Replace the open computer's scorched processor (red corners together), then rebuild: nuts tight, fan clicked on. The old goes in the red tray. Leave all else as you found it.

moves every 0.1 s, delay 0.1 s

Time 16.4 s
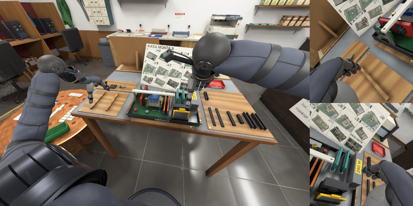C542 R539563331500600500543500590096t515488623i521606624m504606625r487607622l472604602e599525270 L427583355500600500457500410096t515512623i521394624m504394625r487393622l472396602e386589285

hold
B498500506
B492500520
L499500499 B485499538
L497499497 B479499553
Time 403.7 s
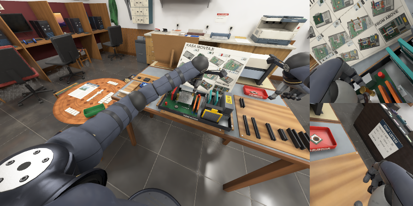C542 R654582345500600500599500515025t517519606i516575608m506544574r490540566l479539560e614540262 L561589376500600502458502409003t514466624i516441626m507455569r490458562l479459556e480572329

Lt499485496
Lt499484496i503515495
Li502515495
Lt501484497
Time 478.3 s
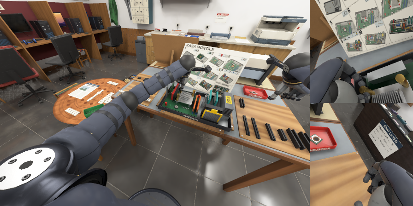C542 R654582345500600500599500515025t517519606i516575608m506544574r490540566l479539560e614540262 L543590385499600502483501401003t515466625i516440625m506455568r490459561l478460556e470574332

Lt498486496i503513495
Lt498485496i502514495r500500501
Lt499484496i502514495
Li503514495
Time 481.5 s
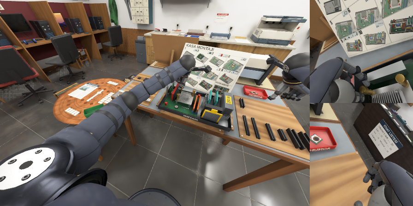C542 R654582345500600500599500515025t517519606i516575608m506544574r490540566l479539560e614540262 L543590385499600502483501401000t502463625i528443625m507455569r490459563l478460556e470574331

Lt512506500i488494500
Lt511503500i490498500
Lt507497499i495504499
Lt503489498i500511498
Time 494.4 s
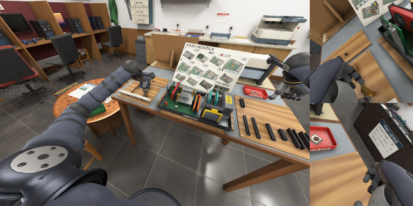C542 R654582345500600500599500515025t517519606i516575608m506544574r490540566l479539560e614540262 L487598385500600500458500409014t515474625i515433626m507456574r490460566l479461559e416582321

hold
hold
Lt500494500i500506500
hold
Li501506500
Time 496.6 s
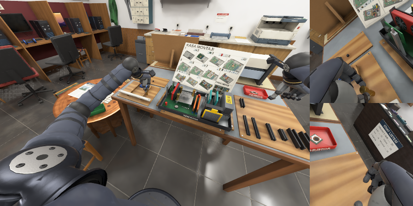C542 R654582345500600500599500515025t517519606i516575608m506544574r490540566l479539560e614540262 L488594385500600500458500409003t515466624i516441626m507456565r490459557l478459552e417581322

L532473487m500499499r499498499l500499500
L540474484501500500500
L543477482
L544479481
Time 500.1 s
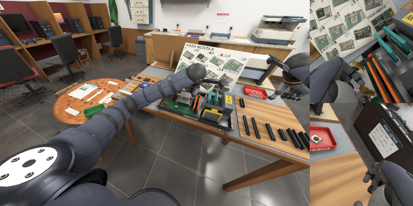C542 R654582345500600500599500515025t517519606i516575608m506544574r490540566l479539560e614540262 L553590358500600502458502409010t516471624i515436626m507455567r490459560l478459554e470579330

Lt501488498i502513498l500500501
Lt500484496i502516496r500500501
Lt497487497i502514496
Lm500500501l501500501
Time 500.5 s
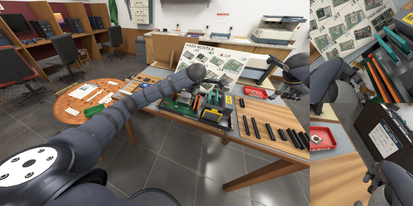C542 R654582345500600500599500515025t517519606i516575608m506544574r490540566l479539560e614540262 L553590358500600502458502409003t517466624i516441626m507455568r490459561l478459555e470579330

Lt497487496i503514495
Lt497486496
Lt498485496i504515495
Lt498484496
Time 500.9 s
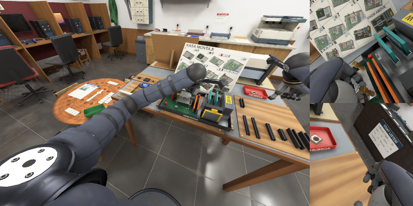C542 R654582345500600500599500515025t517519606i516575608m506544574r490540566l479539560e614540262 L553590358500600502458502409003t514466624i517441626m507455569r490459562l479459556e470579330

Li503515495
Lt500484496
Li500515496
Lt495497500i503502500
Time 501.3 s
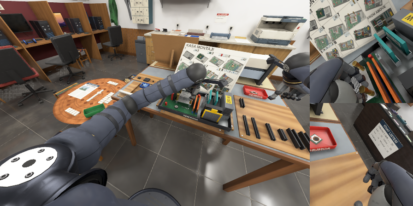C542 R654582345500600500599500515025t517519606i516575608m506544574r490540566l479539560e614540262 L553590358500600502458502409000t509464624i523443626m507455569r490459562l479459556e470579330

Lt494500500i505499500
Lt495501500i504497500r500500501
Lt500503500i501495500
Lt506506500i494494500
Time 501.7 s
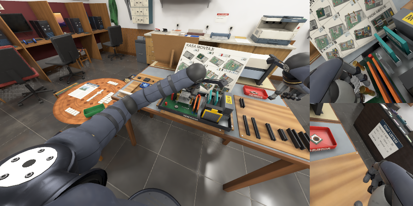C542 R654582345500600500599500515025t517519606i516575608m506544574r490540566l479539560e614540262 L553590358500600502458502409000t503464625i528443626m507455569r490459562l479459556e470579330

Lt512506500i489494500
Lt512505500i489496500
Lt508499499i494502499
Lt504491498i499510498
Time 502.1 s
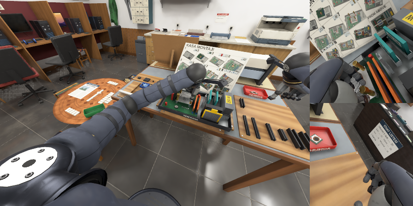C542 R654582345500600500599500515025t517519606i516575608m506544574r490540566l479539560e614540262 L553590358500600502458502409010t515470625i516436626m507455569r490459562l479459556e470579330

Lt501485496i501515496
Lt498486496i502515496
hold
Lt498487497i503514496
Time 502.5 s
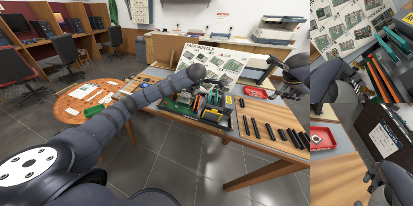C542 R654582345500600500599500515025t517519606i516575608m506544574r490540566l479539560e614540262 L553590358500600502458502409003t516466624i516441626m507455569r490459562l479459556e470579330

Lt498486496
Lt498485496i504514495
Lt498484496
Li503515495
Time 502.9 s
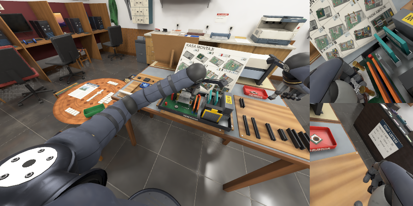C542 R654582345500600500599500515025t517519606i516575608m506544574r490540566l479539560e614540262 L553590358500600502458502409003t513466624i519441626m507455569r490459562l479459556e470579330

Lt500484496i501515495
Lt502484496
Lt497497500i502502500
Lt496500500i504499500
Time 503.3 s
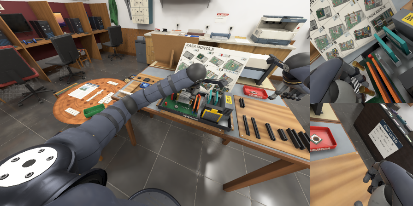C542 R654582345500600500599500515025t517519606i516575608m506544574r490540566l479539560e614540262 L553590358500600502458502409000t507463624i523444626m507455569r490459562l479459556e470579330

Lt495501500i505498500
Lt498502500i502497500
Lt504505500i497494500
Lt510506500i491494500
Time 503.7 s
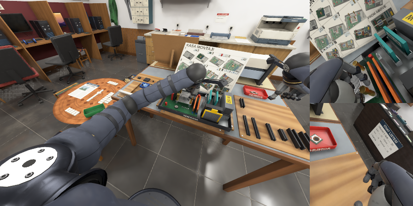C542 R654582345500600500599500515025t517519606i516575608m506544574r490540566l479539560e614540262 L553590358500600502458502409002t503465625i528442626m507455569r490459562l479459556e470579330

Lt512505500i488495500
Lt510501499i492499499
Lt505494498i496506498
Lt502487497i501513497
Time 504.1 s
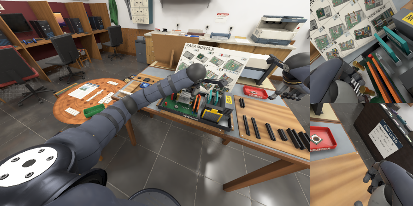C542 R654582345500600500599500515025t517519606i516575608m506544574r490540566l479539560e614540262 L553590358500600502458502409008t516469624i516437625m507455569r490459562l479459556e470579330

Lt501485497i502515497
Lt497487497i502514497
hold
Lt497487496i503514495
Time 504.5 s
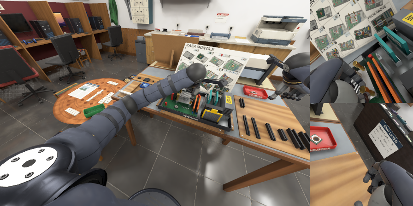C542 R654582345500600500599500515025t517519606i516575608m506544574r490540566l479539560e614540262 L553590358501600502458502409003t515466624i516441626m507455569r490459562l479459556e470579330

Lt498486496i504514495
Lt498485496
Lt499484496i503514495
Lt500484496i502515495
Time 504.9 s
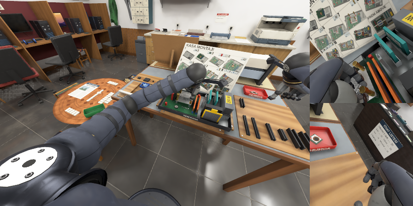C542 R654582345500600500599500515025t517519606i516575608m506544574r490540566l479539560e614540262 L553590358500600502458502409002t511466624i519442626m507455569r490459562l479459556e470579330

Lt501484496
Lt503484497
Lt497498500i503501500
Lt495501500i505498500
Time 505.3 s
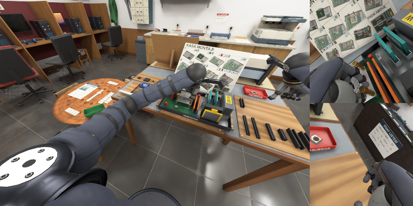C542 R654582345500600500599500515025t517519606i516575608m506544574r490540566l479539560e614540262 L553590358500600502458502409000t507463625i524444626m507455569r490459562l479459556e470579330

Lt496502499i504497500
Lt500504500i499495500
Lt507506500i493494500
Lt512506500i488494500
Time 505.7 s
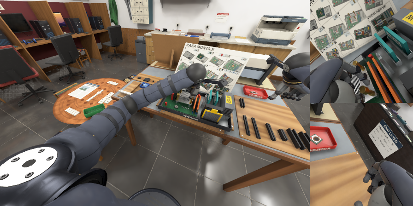C542 R654582345500600500599500515025t517519606i516575608m506544574r490540566l479539560e614540262 L553590358500600502458502409003t504466624i527440626m507455569r490459562l479459556e470579330

Lt512503500i490498500
Lt507497499i494503499
Lt503490498i500511498
Lt501485496i502515496
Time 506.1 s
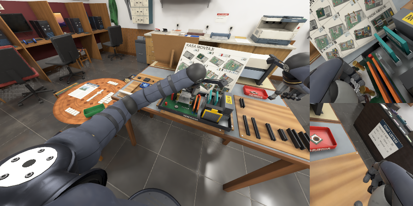C542 R654582345500600500599500515025t517519606i516575608m506544574r490540566l479539560e614540262 L553590358500600502458502409006t516468624i515438625m507455569r490459562l479459556e470579330

Lt498486496i503514496
Li502514496
Li503514496
Lt498486496
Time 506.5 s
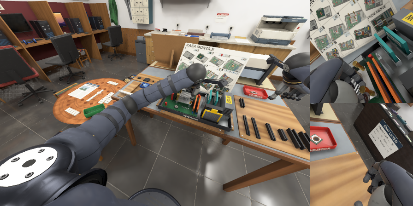C542 R654582345500600500599500515025t517519606i516575608m506544574r490540566l479539560e614540262 L553590358500600502458502409003t515466624i516441626m507455569r490459562l479459556e470579330

Lt498485496i504514495
Lt499484496i503514495
Lt499484496i502515495
Lt501484496
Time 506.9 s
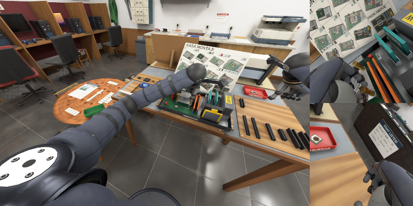C542 R654582345500600500599500515025t517519606i516575608m506544574r490540566l479539560e614540262 L553590358500600502458502409002t511465624i521442626m507455569r490459562l479459556e470579330

Lt502484497
Lt497497500i503502500
Lt495500500i505499500
Lt495501500i505498500
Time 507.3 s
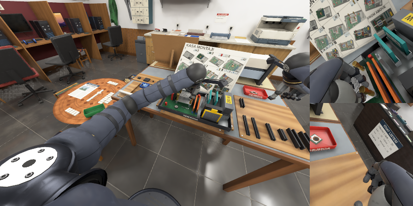C542 R654582345500600500599500515025t517519606i516575608m506544574r490540566l479539560e614540262 L553590358500600502458502409000t506464625i524444626m507455569r490459562l479459556e470579330

Lt499503500i502496500
Lt505506500i495494500
Lt511506500i490494500
Lt513505500i489496500
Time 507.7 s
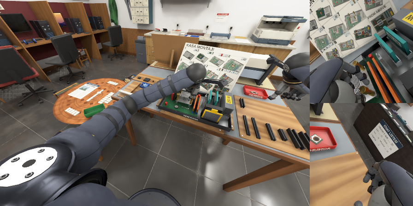C542 R654582345500600500599500515025t517519606i516575608m506544574r490540566l479539560e614540262 L553590358500600502458502409005t506467625i525439626m507455569r490459562l479459556e470579330

Lt509500499i493501499
Lt505492498i498508498
Lt501486497i501514497
Lt501485497i502515497
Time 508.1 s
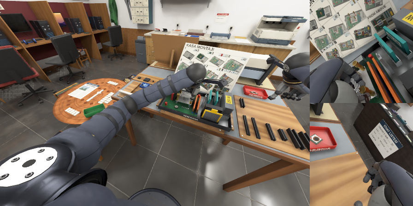C542 R654582345500600500599500515025t517519606i516575608m506544574r490540566l479539560e614540262 L553590358500600502458502409005t517467624i516440625m507455569r490459562l479459556e470579330

Lt497487496i502514496
Lt497487496
Lt497486496i503514495
hold
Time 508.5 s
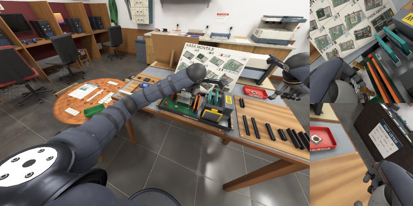C542 R654582345500600500599500515025t517519606i516575608m506544574r490540566l479539560e614540262 L553590358500600502458502409003t515466624i516441626m507455569r490459562l479459556e470579330

Lt498485496i504514495
Lt499484496i503515495
Lt500484496
Lt501484496i500515495
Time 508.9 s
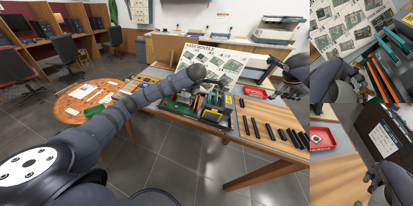C542 R654582345500600500599500515025t517519606i516575608m506544574r490540566l479539560e614540262 L553590358500600502458502409001t510465624i522443626m507455569r490459562l479459556e470579330

hold
Lt496499500i504500500
Lt495501500i505497500
Lt496502500i503496500
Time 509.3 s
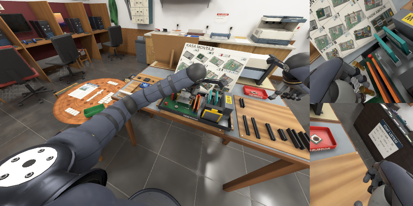C542 R654582345500600500599500515025t517519606i516575608m506544574r490540566l479539560e614540262 L553590358500600502458502409000t505464624i526445626m507455569r490459562l479459556e470579330

Lt502505500i498494500
Lt508507500i491494500
Lt513506500i488495500
Lt511502500i491498500
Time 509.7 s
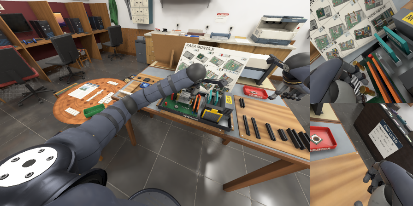C542 R654582345500600500599500515025t517519606i516575608m506544574r490540566l479539560e614540262 L553590358500600502458502409007t508469624i522438626m507455569r490459562l479459556e470579330

Lt506495499i496505499
Lt502488497i500512497
Lt501484496i502516496
Lt497487496
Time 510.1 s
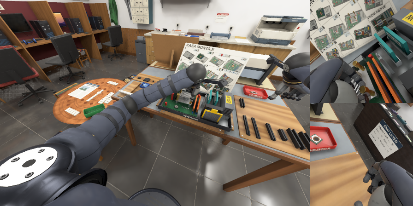C542 R654582345500600500599500515025t517519606i516575608m506544574r490540566l479539560e614540262 L553590358500600502458502409004t516466624i516441625m507455569r490459562l479459556e470579330

Lt497487496i502514496
Lt497486496i503514495
Li504514495
Lt498485496
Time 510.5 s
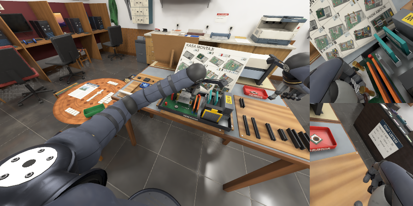C542 R654582345500600500599500515025t517519606i516575608m506544574r490540566l479539560e614540262 L553590358500600502458502409003t514466624i516441626m507455569r490459562l479459556e470579330

Lt499484496i503514495
Li502515495
Lt501484497
Lt503484497
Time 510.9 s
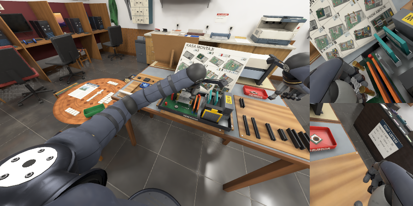C542 R654582345500600500599500515025t517519606i516575608m506544574r490540566l479539560e614540262 L553590358500600502458502409000t509464624i522443626m507455569r490459562l479459556e470579330

Lt497498500i503501500
Lt495501499i504498500
Li504498500
Lt499504500i500496500
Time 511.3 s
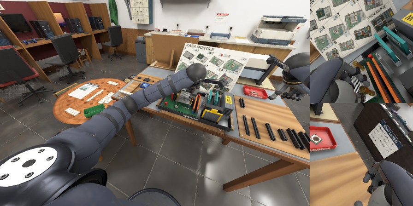C542 R654582345500600500599500515025t517519606i516575608m506544574r490540566l479539560e614540262 L553590358500600502458502409000t504464624i527444626m507455569r490459562l479459556e470579330

Lt506506500i494494500
Lt512506500i489494500
Lt513504500i490496500
Lt508499500i494502500
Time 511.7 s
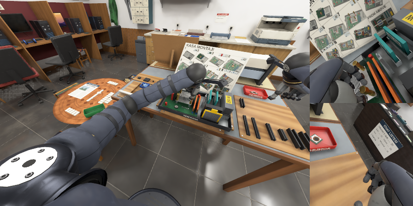C542 R654582345500600500599500515025t517519606i516575608m506544574r490540566l479539560e614540262 L553590358500600502458502409008t511469624i519437626m507455569r490459562l479459556e470579330

Lt504491498i499509498
Lt501485497i501515497
Lt497486496i502515496
hold
